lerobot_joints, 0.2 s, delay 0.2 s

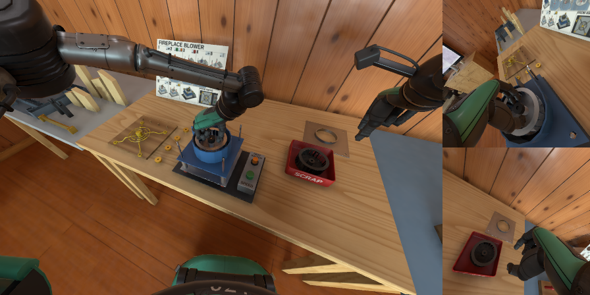R joints 108 82 -87 131 -117 94 -100, 441 -324 229, 0 0 -100, 82 -57 0, 20, tips 15 23 125, 15 71 126, 6 43 74, -10 40 66, -21 39 60. L joints 117 14 -113 96 89 -102 150, 480 65 141, 1 -1 -100, -29 -96 0, 33, tips 15 -23 124, 24 -71 125, 6 -71 125, -10 -41 65, -22 -39 59. Torso joints 234. Base. Head 4 41. Camera 142 6 482, 66 5 -75, 7 -100 -1
{"right_j1.pos": 108.3, "right_j2.pos": 81.9, "right_j3.pos": -86.6, "right_j4.pos": 131.3, "right_j5.pos": -116.8, "right_j6.pos": 94.5, "right_j7.pos": -99.7, "right_grip.pos": 20, "right_thumb_x.pos": 14.8, "right_thumb_y.pos": 22.6, "right_thumb_z.pos": 124.6, "right_index_x.pos": 15.4, "right_index_y.pos": 71.1, "right_index_z.pos": 125.8, "right_middle_x.pos": 6.1, "right_middle_y.pos": 43.5, "right_middle_z.pos": 74.0, "right_ring_x.pos": -9.8, "right_ring_y.pos": 40.5, "right_ring_z.pos": 66.4, "right_little_x.pos": -21.5, "right_little_y.pos": 39.4, "right_little_z.pos": 59.6, "left_j1.pos": 117.2, "left_j2.pos": 14.1, "left_j3.pos": -113.1, "left_j4.pos": 96.3, "left_j5.pos": 88.5, "left_j6.pos": -102.4, "left_j7.pos": 150.1, "left_grip.pos": 35, "left_thumb_x.pos": 15.4, "left_thumb_y.pos": -22.7, "left_thumb_z.pos": 124.4, "left_index_x.pos": 23.7, "left_index_y.pos": -71.1, "left_index_z.pos": 125.2, "left_middle_x.pos": 6.4, "left_middle_y.pos": -70.8, "left_middle_z.pos": 125.2, "left_ring_x.pos": -10.1, "left_ring_y.pos": -40.7, "left_ring_z.pos": 65.5, "left_little_x.pos": -21.7, "left_little_y.pos": -39.4, "left_little_z.pos": 59.4, "t1.pos": 233.6, "forward.pos": 0.0, "left.pos": 0.0, "turn_left.pos": 0.0, "pan.pos": 4.0, "tilt.pos": 41.1}

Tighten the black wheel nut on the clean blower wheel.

{"right_j1.pos": 108.3, "right_j2.pos": 82.0, "right_j3.pos": -86.6, "right_j4.pos": 131.3, "right_j5.pos": -116.8, "right_j6.pos": 94.4, "right_j7.pos": -99.7, "right_grip.pos": 20, "right_thumb_x.pos": 14.9, "right_thumb_y.pos": 21.9, "right_thumb_z.pos": 124.6, "right_index_x.pos": 15.3, "right_index_y.pos": 70.8, "right_index_z.pos": 125.8, "right_middle_x.pos": 6.1, "right_middle_y.pos": 43.6, "right_middle_z.pos": 74.7, "right_ring_x.pos": -9.8, "right_ring_y.pos": 40.6, "right_ring_z.pos": 66.4, "right_little_x.pos": -21.3, "right_little_y.pos": 39.4, "right_little_z.pos": 59.7, "left_j1.pos": 117.2, "left_j2.pos": 14.1, "left_j3.pos": -113.1, "left_j4.pos": 96.3, "left_j5.pos": 88.5, "left_j6.pos": -102.4, "left_j7.pos": 150.0, "left_grip.pos": 21, "left_thumb_x.pos": 14.5, "left_thumb_y.pos": -29.6, "left_thumb_z.pos": 124.4, "left_index_x.pos": 23.7, "left_index_y.pos": -64.2, "left_index_z.pos": 125.2, "left_middle_x.pos": 6.4, "left_middle_y.pos": -62.7, "left_middle_z.pos": 125.2, "left_ring_x.pos": -10.1, "left_ring_y.pos": -40.7, "left_ring_z.pos": 65.0, "left_little_x.pos": -21.5, "left_little_y.pos": -39.4, "left_little_z.pos": 59.4, "t1.pos": 233.5, "forward.pos": 0.1, "left.pos": -0.1, "turn_left.pos": 0.0, "pan.pos": 4.0, "tilt.pos": 41.0}
